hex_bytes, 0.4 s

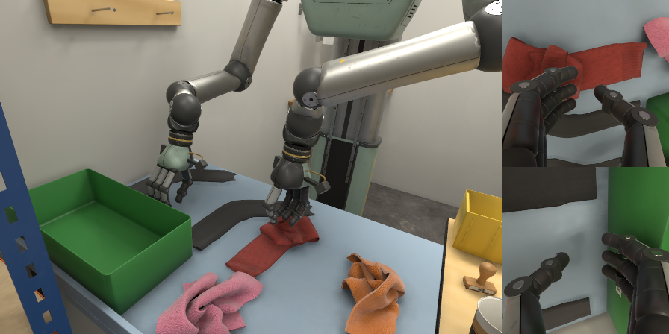R -185 433 673, -16 96 -23, -53 -28 -80, 40, tips 0 -29 145, 23 28 146, 0 28 146, -23 28 146. L 91 412 588, -12 99 -7, -78 -14 -60, 20, tips 0 20 145, 23 -18 146, 0 -18 146, -23 -18 146. Base. Camera 506, 2 44 90, 100 -5 0

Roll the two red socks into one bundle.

800800800800800800AE580080080080080080080080080080080080081EAD592692785554BD66800800800800800800800800800800800800800800800
